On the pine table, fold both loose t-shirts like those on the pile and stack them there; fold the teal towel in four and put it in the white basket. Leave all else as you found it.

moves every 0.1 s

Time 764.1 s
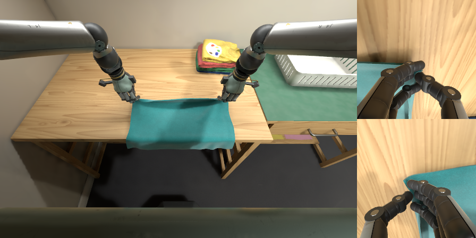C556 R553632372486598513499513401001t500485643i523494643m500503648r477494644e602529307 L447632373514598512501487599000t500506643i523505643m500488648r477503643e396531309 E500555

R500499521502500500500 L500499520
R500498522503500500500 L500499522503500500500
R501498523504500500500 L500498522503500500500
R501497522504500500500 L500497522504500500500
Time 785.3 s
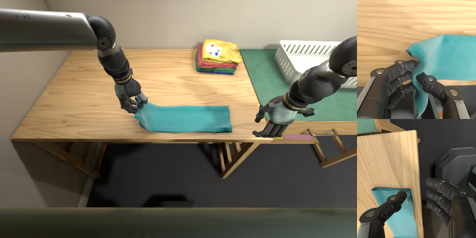C556 R575618325487599510498510401036t500473645i523526647m500526647r477526647e636532268 L458622352511599500599489498006t500509642i523492645m500485647r477492644e396525307 E500555

L512481500500500502500
L514481499
L516482500500500501500
L518483500
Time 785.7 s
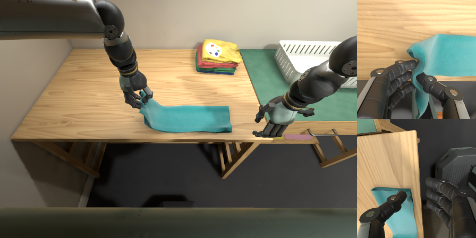C556 R574618325487599510498510401036t500473645i523526647m500526647r477526647e636532268 L464614352509600500600491498006t500509642i523492645m500485647r477492644e401520309 E500555

L520485500501500501500
L520488499e519490505
L520489499500500501500
L518489500
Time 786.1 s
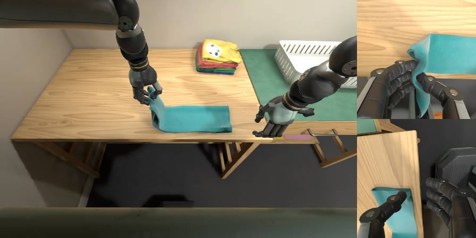C556 R574618325487599510498510401036t500473645i523526647m500526647r477526647e636532268 L472610352507600500600493498006t500509642i523492645m500485647r477492644e409516311 E500555

L515491500
L508495499
hold
L499499499
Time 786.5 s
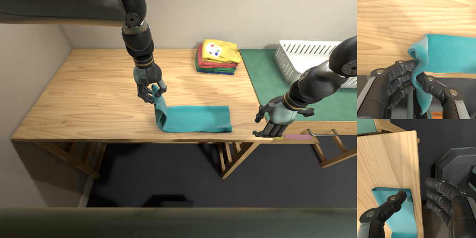C556 R574618325487599510498510401036t500473645i523526647m500526647r477526647e636532268 L476607352507600500600493498006t500508642i523492645m500485647r477492644e412515312 E500555

hold
hold
hold
B500499500
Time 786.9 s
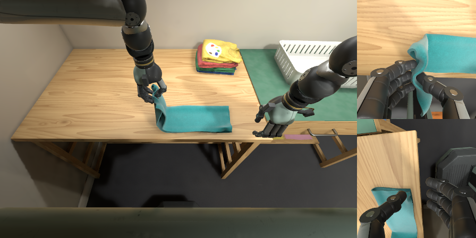C556 R574618325487599510498510401036t500473645i523526647m500526647r477526647e636532268 L477607352507600500600493498006t500509642i523492645m500485647r477492644e412515312 E500555

B500491500
B501476500
R502500499500500501500 B501462500
B501452500
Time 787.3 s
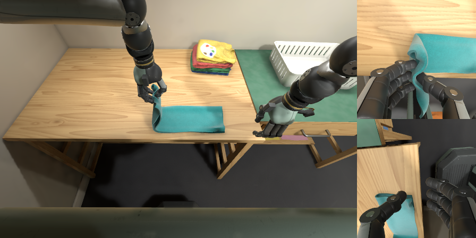C556 R575618325487599510498510401036t500473645i523526647m500526647r477526647e635532268 L477608352508600500600492498006t500509642i523492645m500485647r477492644e411515312 E500555

B501446500
B501447500
B501454500
L495500499500500500500 B501464500
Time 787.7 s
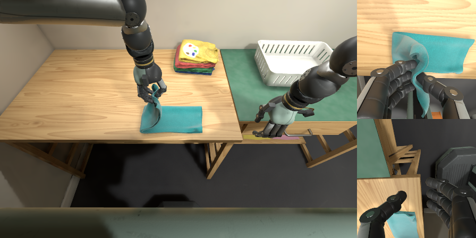C556 R574618325486598510498510401036t500473645i523526647m500526647r477526647e633532268 L476607352507600500600493498006t500508642i523492645m500485647r477492644e409515312 E500555

B500477500
hold
Lr500502499
L497499498
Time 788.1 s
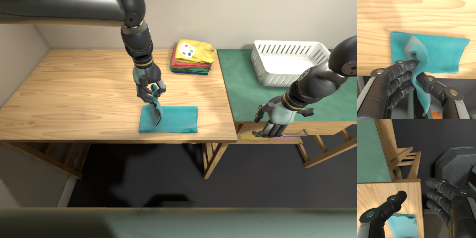C556 R574618325486599510498510401036t500473645i523526647m500526647r477526647e636532268 L476608352507600500600493498006t500508642i523492645m500485647r477492644e412515312 E500555

hold
hold
hold
hold
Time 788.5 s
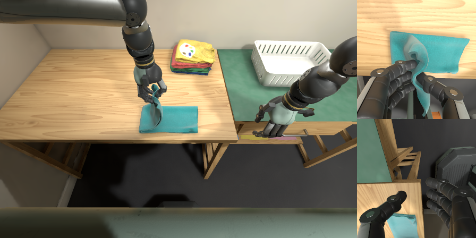C556 R574618325486598510498510401036t500473645i523526647m500526647r477526647e636532268 L476607352507600500600493498006t500508642i523492645m500485647r477493644e412515312 E500555

hold
hold
hold
hold
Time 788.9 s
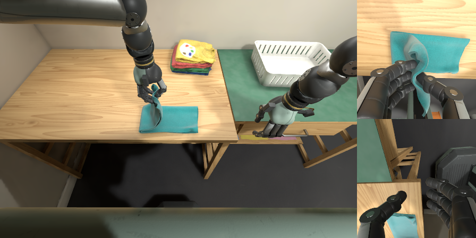C556 R574618325486598510498510401036t500473645i523526647m500526647r477526647e636532268 L477608352507600500600493498006t500508642i523492645m500485647r477493644e412515312 E500555

L506501499
L511504499500500499500
L513505500
L514505500
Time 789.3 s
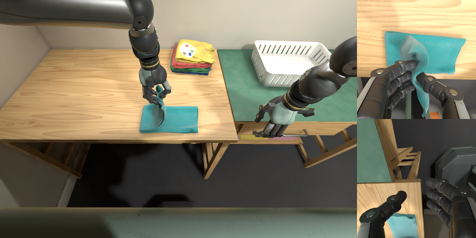C556 R574618325486598510498510401036t500473645i523526647m500526647r477526647e636532268 L482609353507600500600493498006t500508642i523492645m500485647r477493644e415516313 E500555

L515505499500500499500
L515506499
L516506499500500498500
L517507499
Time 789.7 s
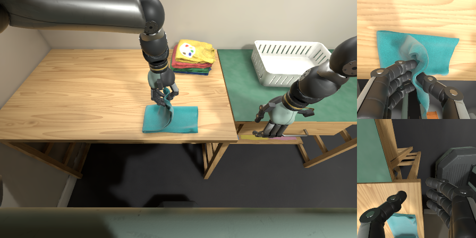C556 R574618325486598510498510401036t500473645i523526647m500526647r477526647e636532268 L489612352509600499600491498006t500509642i523492645m500485647r477493644e420518316 E500555

L517508500
L517509500501499499500
L517510499501499498500
L517511499500500498500
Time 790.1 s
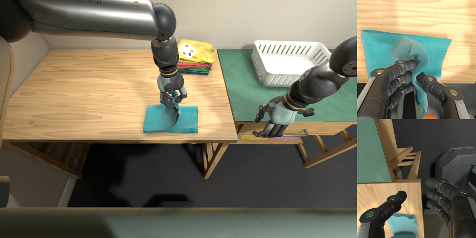C556 R574618325486598510498510401036t500473645i523526647m500526647r477526647e636532268 L497617353511599500599489499006t500509642i523492645m500485647r477493644e426522318 E500555

L516512499
L515512500501500498500
L515513499
L513513499500500498500
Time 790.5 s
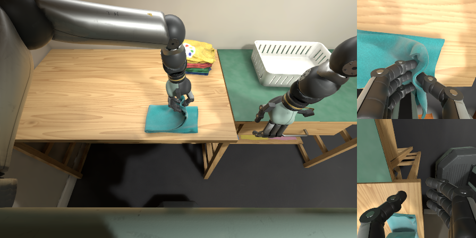C556 R574618325486598510498510401036t500473645i523526647m500526647r477526647e636532268 L504623353513599500599487499006t500509642i523492645m500485647r477493644e431526320 E500555

L511513499
L509514499
L508513500501500499500
L507513500
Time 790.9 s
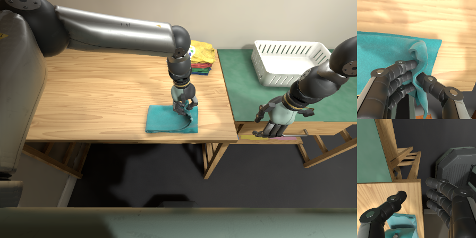C556 R574618325486598510498510401036t500473645i523526647m500526647r477526647e636532268 L508629353514599500599486499006t500509642i523492645m500485647r477493644e435530321 E500555

L506512499500500498500
L505511499
L502506499
L500502499
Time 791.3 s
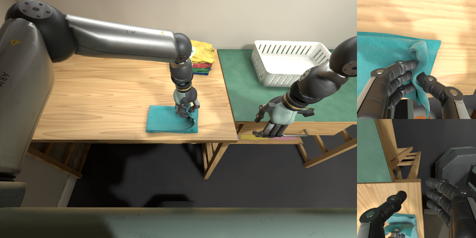C556 R574618325486598510498510401036t500473645i523526647m500526647r477526647e636532268 L510633353516599500599484499006t500509642i523492645m500485647r477493644e437534322 E500555

hold
L499499499
hold
L500499499
L503501498500500501500
L507504498500501502500
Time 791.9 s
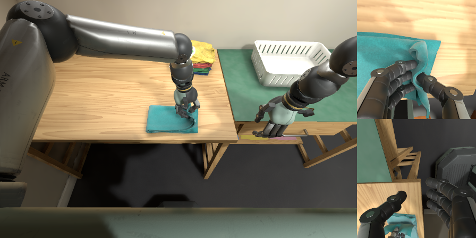C556 R574618325486598510498510401036t500473645i523526647m500526647r477526647e636532268 L511634353515599500599485499006t500509642i523492645m500485647r477493644e438534322 E500555

L509505499
L508505500
L505504500
L502502499t500491496r500502500
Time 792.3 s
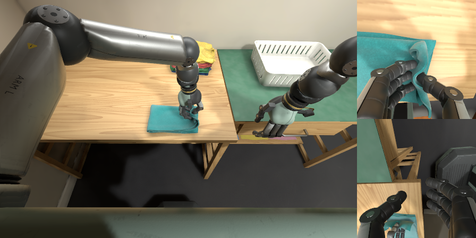C556 R574618325486598510498510401036t500473645i523526647m500526647r477526647e636532268 L515636353514599499599486498006t500509642i523492645m500485647r477493644e443536322 E500555

Lt500495498i500501500m500508498r500500501
L500499499t500502501i500497501m500503499r500496502
Lt500509502i500492502m500498500r500491502
Lt500510502i500491502r500490502
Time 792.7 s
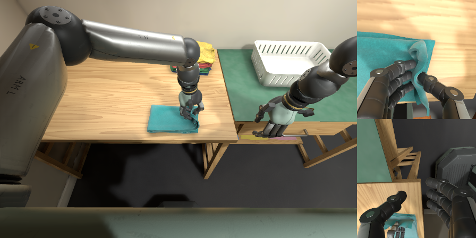C556 R574618325486598510498510401036t500473645i523526647m500526647r477526647e636532268 L515636353514599500599486498008t500510643i523490645m500485647r477491646e443536322 E500555

Lt500509502i500493501m500497500r500493501
Li500497500r500497500
Lt500502500m500499500
Lt500501500i500499500m500499500r500499500
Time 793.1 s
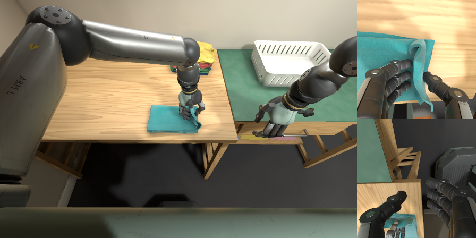C556 R574618325486598510498510401036t500473645i523526647m500526647r477526647e636532268 L515636353514599500599486498019t500520645i523483647m500483647r477483647e443536322 E500555

Lt500502500i500497500m500497500r500497500
Lt500502500
hold
hold
Lt500502500i500498500m500498500r500498500
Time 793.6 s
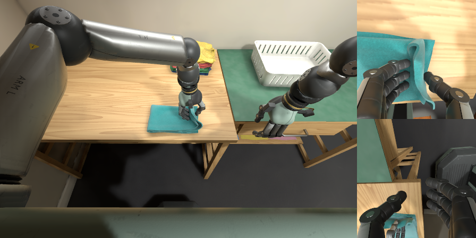C556 R574618325486598510498510401036t500473645i523526647m500526647r477526647e636532268 L515636353514599500599486498024t500521645i523480647m500480647r477480647e443536322 E500555

Li500498500r500498500
hold
hold
hold
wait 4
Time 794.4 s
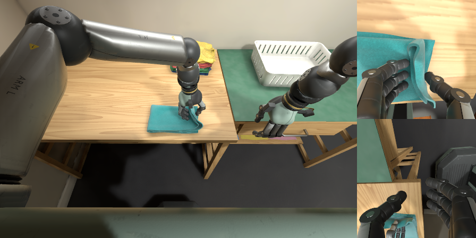C556 R574618325486598510498510401036t500473645i523526647m500526647r477526647e636532268 L515636353514599500599486498027t500523645i523478647m500478647r477478647e443536322 E500555

L502498499500499499500
L506496499500499498500
L510496499
L511497499
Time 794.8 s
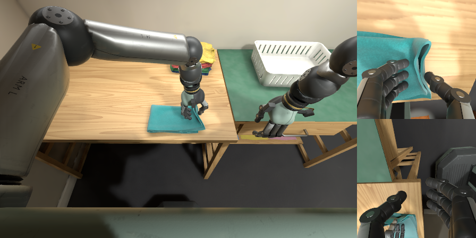C556 R574618325486598510498510401036t500473645i523526647m500526647r477526647e636532268 L519635353516599500599484499027t500523645i523478647m500478647r477478647e444536322 E500555

L512499499
L513500499
L512502499
L511503499
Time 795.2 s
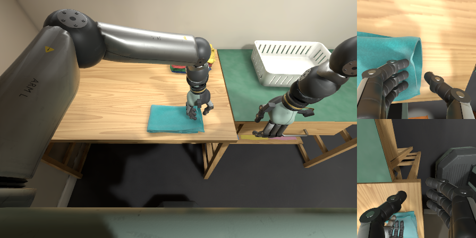C556 R574618325486598510498510401036t500473645i523526647m500526647r477526647e636532268 L523636353515599500599485499027t500523645i523478647m500478647r477478647e450537322 E500555

L510504498
L509505499
L506504499
L503502499
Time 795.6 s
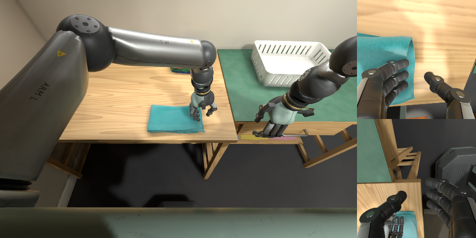C556 R574618325486598510498510401036t500473645i523526647m500526647r477526647e636532268 L528638353515599500599485499027t500523645i523478647m500478647r477478647e454539321 E500555

hold
hold
hold
R497499499t500499500i500501500r500501500 L497489499500497499500t500502500i500499500m500499500r500498500
R495499499 L495479499500493499500t500501500m500499499r500499500
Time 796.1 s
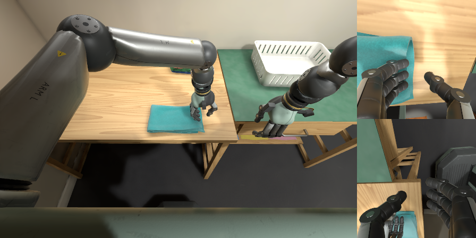C556 R574618325486598510498510401036t500473645i523526647m500526647r477526647e636532268 L528638353515599500599485500027t500523645i523478647m500478647r477478647e454538321 E500555

R493499499500499500500t500498500i500502500m500501500r500502500 L493478499500491499500t500503500i500498500m500498500r500497500
R492499499i500501500r500501500 L491482498499490500500t500501500i500499500m500499500r500499500
R490499500501499500500t500498500i500502500m500502500r500502500 L489487497499488500500t500503500i500497500m500497500r500497500
R487500501501498499500i500501500m500501500r500501500 L487491497499487499500t500501500i500499500m500499500r500499500
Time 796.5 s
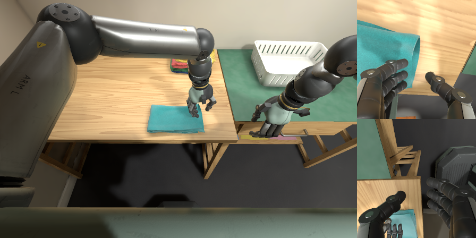C556 R571618325486598510499510401038t500471645i523527647m500527647r477527647e634531270 L524629353516599502597484517031t500525645i523476647m500476647r477476647e448535322 E500555

R484501501t500497500i500503500m500503500r500503500 L483493495499486499500t500504500i500496500m500496500r500496500
R479501502501498500500t500499500i500501500m500501500r500501500 L479493494499485499500t500501500i500499500m500499500r500499500
R476501503t500497500i500503500m500504500r500503500 L476493492499485499500t500504500i500496500m500496500r500497500
R474502503500499500500t500499500i500501500m500501500r500501500 L474494492499484499500t500501500i500499500m500499500r500500499
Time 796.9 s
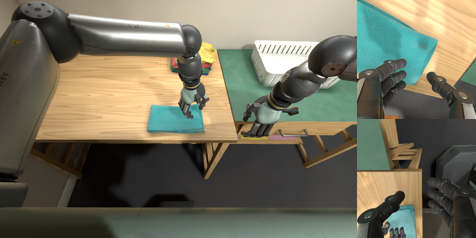C556 R562619326486598511502511401042t500469645i523529647m500529647r477529647e630529278 L516626350517598504591483538036t500528645i523474647m500474647r477473647e437534322 E500555

R471503504500498500500t500496500i500504500m500504500r500504500e480491526 L472495491499483499500t500504500i500496500m500496500r500496500
R469503505501498500500t500499500i500501500m500501500r500501500 L470496490498483499500t500501500i500499500m500499500r500499500
R469503505501498499500t500496500i500504500m500504500r500504500 L470497490498483499500t500504499i500497500m500496500r500496500e473500496
R469504504t500499500i500501500m500501500r500501500 L472498490499483499500t500501499i500499500m500499500r500499500e474500495
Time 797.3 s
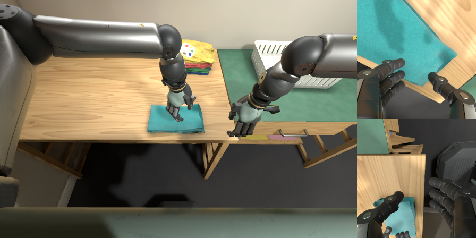C556 R551620329486598511505512401046t500467645i523531647m500531647r477531647e621525289 L505625347518598506580482558041t500530645i523471647m500471647r477471647e424535320 E500555

R469504503501498500500t500496500i500504500m500504500r500504500 L474499490499483499500t500504500i500496500m500496500r500496500e474501494
R471505502t500499500i500501500m500501500r500501500 L476501490498483499500t500501500i500499500m500499500r500499500e476504494
R471506503501498500500t500496500i500504500m500504500r500504500 L477502490498483499500t500505500i500496500m500496500r500496500
R471507503t500499500i500501500m500501500r500501500 L478504490499484499500t500502500i500499500m500499500r500499500
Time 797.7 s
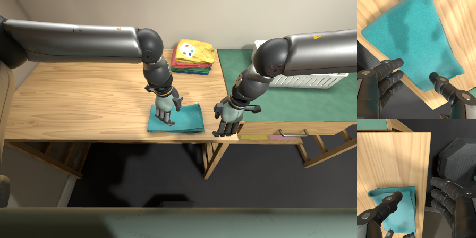C556 R538622331487598511507512401051t500465645i523534647m500534647r477534647e611525300 L494625343517598508561483577046t500532645i523469647m500469647r477469647e412536318 E500555

R472508502501499500500t500495500i500504500m500504500r500504500 L479506489499485500500t500505500i500496500m500496500r500496500
R473508501501498500500t500498500i500501500m500501500r500501500 L480507489499486500500t500501500i500499500m500499500r500499500
R474508501t500495500i500504500m500504500r500504500 L482507489499486499500t500504500i500496500m500496500r500495500
R475508501501499500500t500499500i500501500m500501500r500501500 L483506489499486499500t500501500i500499500m500499500r500498500
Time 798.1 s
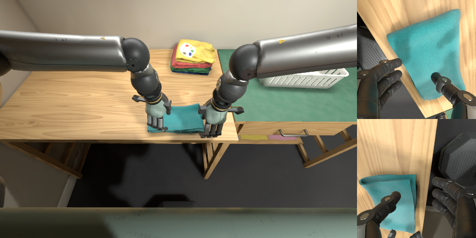C556 R525627332487598512510513401057t500462645i523537647m500537647r477537647e600526308 L485628339516598511539484591052t500536645i523466647m500466647r477466647e404539315 E500555

R476507501501499500500t500496500i500504500m500504500r500504500e477501513 L484506490499487500500t500505500i500495500m500495500r500495500
R477507501501498500500t500499500i500501500m500501500r500501500 L484506490499488500500t500502500i500499500m500499500r500499500
R478507502t500495500i500504500m500504500r500504500 L484505490499488499500t500505500i500495500m500495500r500496500
R481506501500499500500i500504500m500504500r500504500 L486504492499489499500t500506500i500494500m500494500r500494500
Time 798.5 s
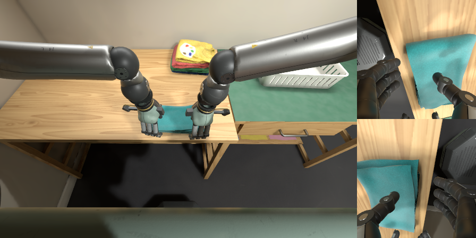C556 R514631333487598512512514402062t500459645i523539647m500539647r477539647e590528313 L477631335515598512521485597058t500539645i523463647m500463647r477463647e398541312 E500555

R488503500 L492502495
L498500498500498500500
hold
L501499499
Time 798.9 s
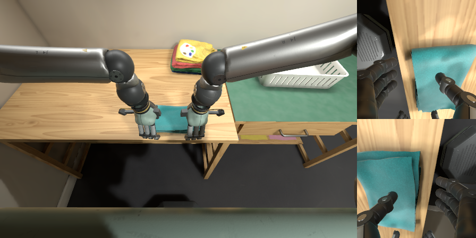C556 R511632333487598512512514402069t500456645i523543647m500543647r477543647e587529315 L475632334515598512515485598068t500544645i523458647m500458647r477457647e396542311 E500555

hold
hold
R501502499t500498500i500502500m500502500r500502500 L500503498t500502500i500498500m500498500r500499500
R501506498 L500506497
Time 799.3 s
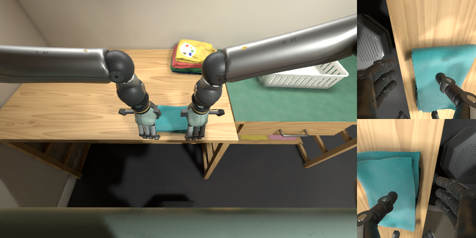C556 R512632333487598512512514402069t500456645i523543647m500543647r477543647e587529315 L475632334515598512515485598069t500544645i523457647m500457647r477457647e396542311 E500555

R501508498t500497500i500503500m500503500r500503500 L500508497t500503500i500497500m500497500r500497500
R500508498i500501500m500501500r500501500 L500509497500500501500t500502500i500499500m500499500r500498500
R500509497t500496500i500503500m500503500r500503500 L500509496t500504500i500497500m500497500r500496500
R501510497t500498500i500502500m500502500r500502500 L501509496t500502500i500499500m500499500r500499500
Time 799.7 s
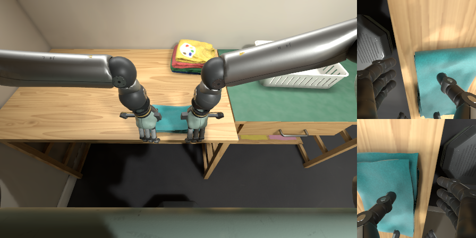C556 R512636333487598512512514402074t500453645i523545647m500545647r477545647e587532315 L475636332514598512515486598074t500547645i523455647m500455647r477455647e397545311 E500555

R501509498t500496500i500504500m500504500r500504500 L500509496500501500500t500504500i500496500m500496500r500496500
R501509498t500498500i500502500m500502500r500502500 L500509496t500502500i500498500m500498500r500499500
R501508498t500496500i500503500m500503500r500503500 L500508496t500504500i500496500m500496500r500496500
R501506498 L500507497
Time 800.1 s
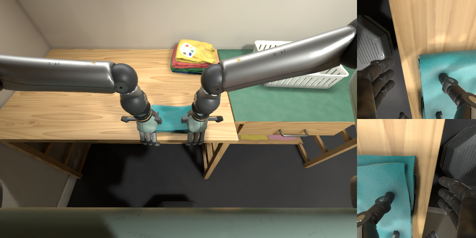C556 R512640332487598512512514402080t500450645i523548647m500548647r477548647e586535316 L475641331514598512516486598080t500550645i523452647m500452647r477452647e397547312 E500555

R500503499 Lr500498500
R500501499
L500500499499500500500
R500500499500500501500t500498499
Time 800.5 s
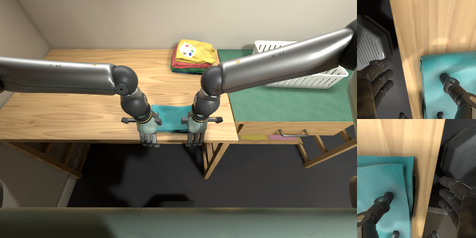C556 R512641332487598512512514402083t500449645i523549647m500549647r477549647e586535316 L475641331514598512516486598084t500552645i523450647m500450647r477450647e397548312 E500555

hold
R500500499500500500500
hold
R500500500
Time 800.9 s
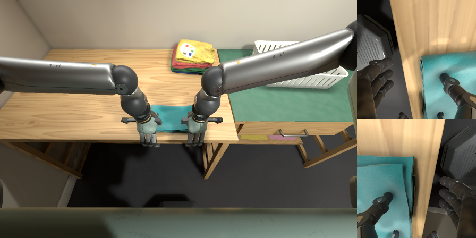C556 R512641332486598513512514402084t500448644i523549647m500549647r477549647e587535316 L475642331514598512516486598084t500552645i523450647m500450647r477450647e397548312 E500555

R500501500 L501500499
L501501499
hold
hold
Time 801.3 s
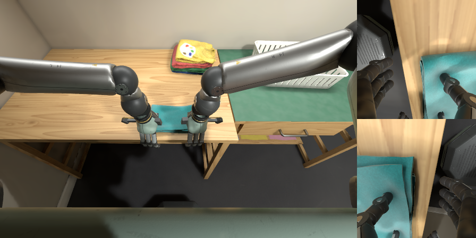C556 R512642332486598513512514402084t500448644i523549647m500549647r477549647e587536316 L475642331514598512516486598084t500552645i523450647m500450647r477450647e397548312 E500555

R500501499t500500501
hold
hold
L501501499500500500500
R500501499 L501501498
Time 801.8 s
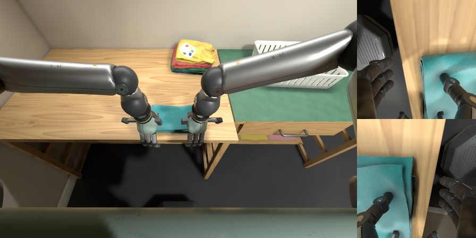C556 R512642332486598513512515402084t500448645i523549647m500549647r477549647e587536316 L475642331514598512515486598084t500552645i523450647m500450647r477450647e397548312 E500555

R500501497 L500501497500499500500
R500501495 L500501496
R500501494500500500500t500501500 L500501494501500500500t500499500
R500502492501500500500 L500501492
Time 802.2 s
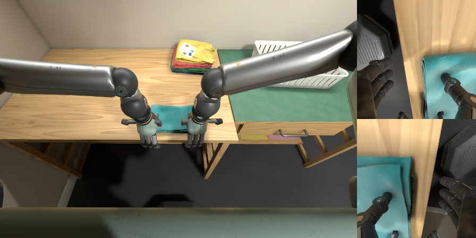C556 R512642331486598514512515402086t500446645i523549647m500549647r477549647e587536316 L475642330514598514515484598086t500554645i523450647m500450647r477450647e396549311 E500555

R500502491t500503500 L500502491t500497500
R501502490501499500500t500504500 L500502491501500500500
R501502489t500505500 L500501490
R500502489501500500500 L501502489501500500500t500496500
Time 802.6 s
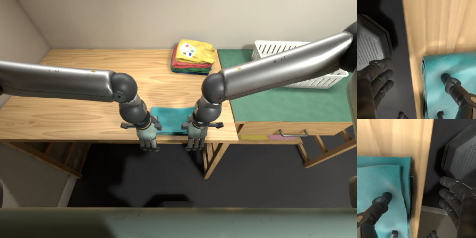C556 R512642328486598516513517402086t500446645i523549647m500549647r477549647e587536316 L475642327514598515515483597086t500554645i523450647m500450647r477450647e396549311 E500555

R500502488t500505500 L500503489501500500500
R500503488501500500500 L500502488501501500500t500495501
R501503488 L500502488501500500500
R501503488501500500500t500505501 L500503488501500500500
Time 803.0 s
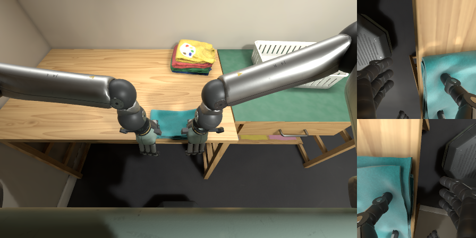C556 R512643324485597518512520403085t500447644i523549647m500549647r477549647e587537316 L475643322515597518514480597085t500553645i523450647m500450647r477450647e396550311 E500555

R501503488 L500503488
R501503488501500499500t500506501 L500503488500500500500t500495500
R500503488 L500503489501500500500t500494500
R500503489500499500500 L500503489
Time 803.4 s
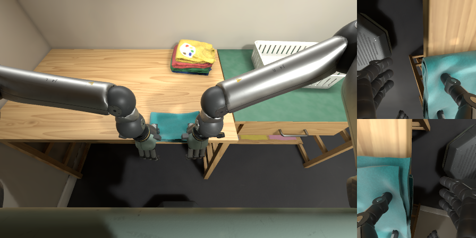C556 R512644320486597521512523403085t500446645i523549647m500549647r477549647e585538317 L475644318515597521514477596085t500553645i523450647m500450647r477450647e395551311 E500555

R500503490t500507501 L500503491500500500500
R501503491500500500500t500508501 L500503491t500494501
R501503492 L500502492500500501500
R501503493 L500502493t500493501
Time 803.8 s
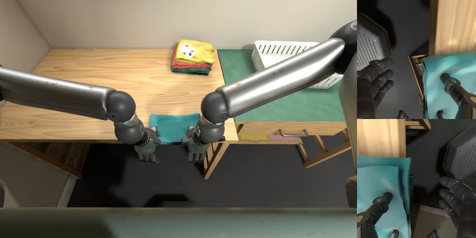C556 R511644317485596523512525404085t500447645i523549647m500549647r477549647e584538317 L475644316515596523514475596085t500553645i523450647m500450647r477450647e396552311 E500555

L500503495
R501502496t500509500
L500502497
hold
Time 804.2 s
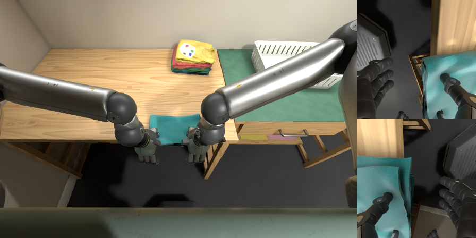C556 R512644316485596523512525404084t500448645i523549647m500549647r477549647e584538317 L475644315515596523514475596085t500553645i523450647m500450647r477450647e397552312 E500555

hold
hold
Lt500493501
hold
